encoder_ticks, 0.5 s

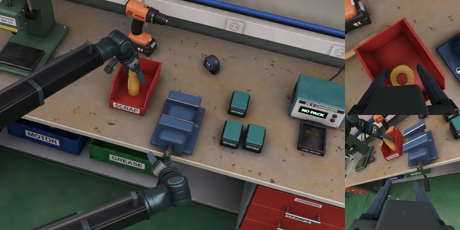R joints 2 128 131 54 -79 -37, 762 -6 994, 22 79 -58, 57 -58 -58, 52. L joints 17 189 217 0 -69 0, 906 428 909, 35 10 -93, 29 -96 0, 68. Torso joints 643. Camera 292 -705 2206, 38 53 -76, 87 -49 9
2072,128,131,2664,1147,1624,52,2240,189,217,2050,1267,2046,68,643

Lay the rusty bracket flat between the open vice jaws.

2072,128,131,2665,1147,1624,52,2241,161,189,2051,1370,2044,68,643
